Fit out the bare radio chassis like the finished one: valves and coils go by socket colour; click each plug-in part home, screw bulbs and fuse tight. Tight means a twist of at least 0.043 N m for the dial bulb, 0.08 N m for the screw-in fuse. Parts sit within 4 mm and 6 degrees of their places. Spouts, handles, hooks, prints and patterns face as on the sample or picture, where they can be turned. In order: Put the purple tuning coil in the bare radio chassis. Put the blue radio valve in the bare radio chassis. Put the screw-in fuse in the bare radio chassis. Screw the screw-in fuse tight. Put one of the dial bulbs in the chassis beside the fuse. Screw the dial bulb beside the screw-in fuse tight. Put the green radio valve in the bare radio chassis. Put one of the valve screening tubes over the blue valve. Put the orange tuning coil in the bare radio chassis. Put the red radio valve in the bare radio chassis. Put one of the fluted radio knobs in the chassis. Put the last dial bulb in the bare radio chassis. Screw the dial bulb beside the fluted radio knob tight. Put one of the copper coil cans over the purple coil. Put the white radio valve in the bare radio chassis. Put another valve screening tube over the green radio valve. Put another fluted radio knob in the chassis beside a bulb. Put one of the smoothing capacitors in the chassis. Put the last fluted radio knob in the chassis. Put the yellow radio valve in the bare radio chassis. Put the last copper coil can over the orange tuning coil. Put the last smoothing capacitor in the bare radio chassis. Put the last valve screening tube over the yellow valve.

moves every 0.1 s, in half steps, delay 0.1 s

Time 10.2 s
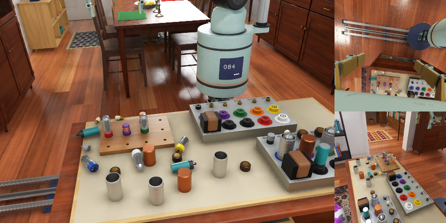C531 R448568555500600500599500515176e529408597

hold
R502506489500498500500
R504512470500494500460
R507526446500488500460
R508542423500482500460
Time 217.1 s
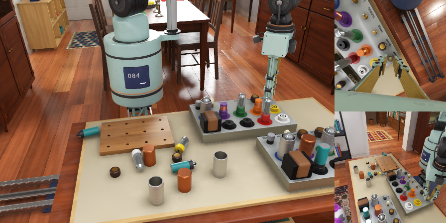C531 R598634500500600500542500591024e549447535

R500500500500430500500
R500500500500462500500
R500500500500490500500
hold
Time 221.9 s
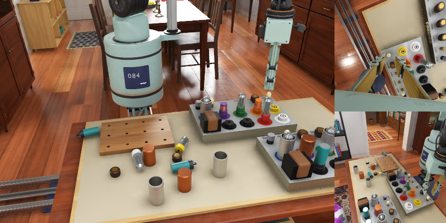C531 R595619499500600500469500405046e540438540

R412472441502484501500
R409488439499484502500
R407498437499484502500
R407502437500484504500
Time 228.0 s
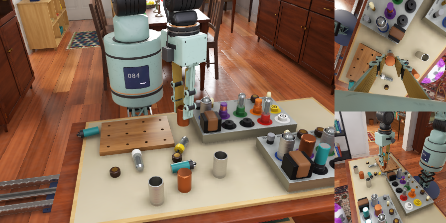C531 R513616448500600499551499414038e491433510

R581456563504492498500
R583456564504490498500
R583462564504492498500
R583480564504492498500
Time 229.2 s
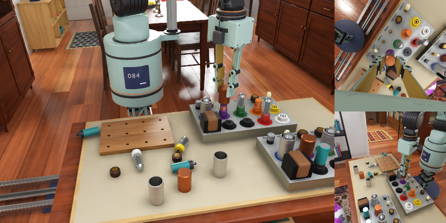C531 R549615475500600500563500422038e512431526

hold
hold
R500516500501498498500
R500534500
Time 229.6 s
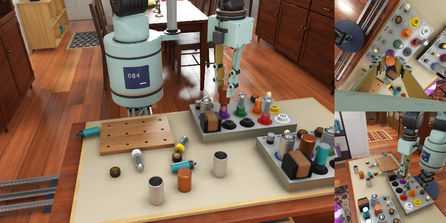C531 R549615475500600500562500422038e512431526

R500544500
R500542500
R500538500
R500532500
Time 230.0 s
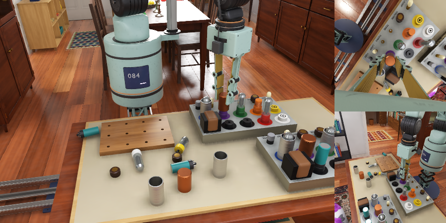C531 R549624475501600501563501422038e515435520

R500524500
R500518500
R500512500
hold
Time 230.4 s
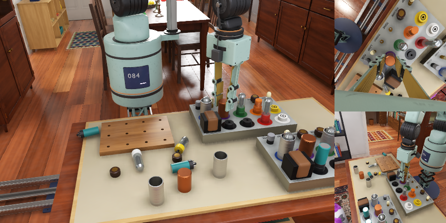C531 R549630475501600501563500422038e518439517

hold
R500502500500500500513
hold
hold
hold
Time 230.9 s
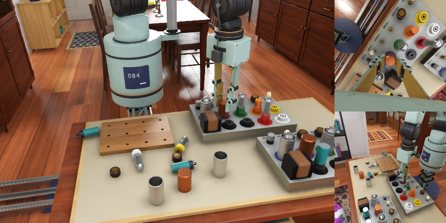C531 R549630475501600501563500422043e518439517

hold
hold
R500486500
R500464500
R491442495503494502493
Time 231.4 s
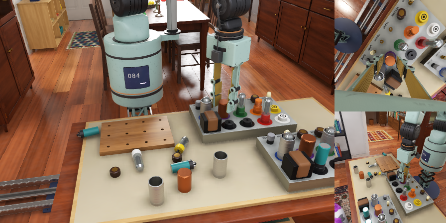C531 R549629475501600501563500422051e517439517

R480430483510482506500
R459442466518472509500
R438468451520468510500
R424494441521468508500
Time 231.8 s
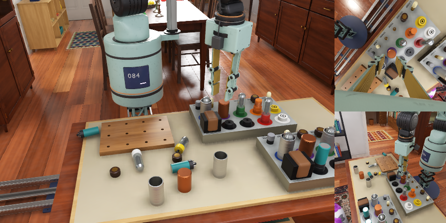C531 R544616472497600507572507431044e511433520

R419506440522470506500
R419514440523470504500
R420516438523468504500
R420516438523468504500
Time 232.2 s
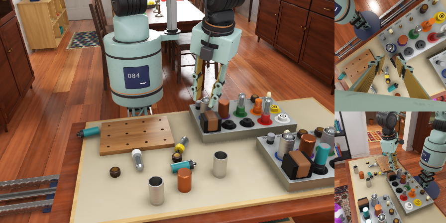C531 R528616459491597522586519452044e503441506

R419516440522470502500
R419516440524472498500
R419514440525472497500
R422516440524472495500
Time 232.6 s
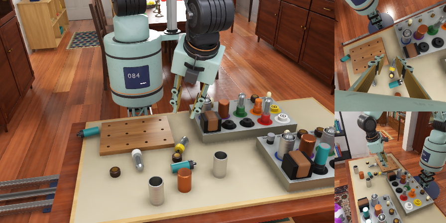C531 R511618446485592537594524477044e496453489

R421516441525474494500
R421516441526474492500
R419516440527474490500
R423520442526476488500
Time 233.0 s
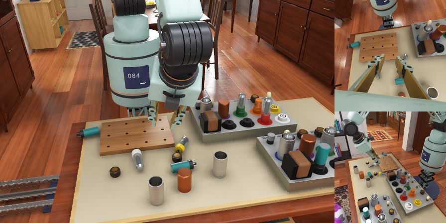C531 R494621432483584551598520500044e487469474

R426532444525478485500
R440544457524482487500
R458554473522484487500
R479554485515488490500
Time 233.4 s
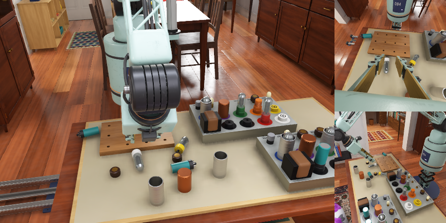C531 R479627421483575564598506518044e478491459

R491544495509492496500
R497528501
hold
hold
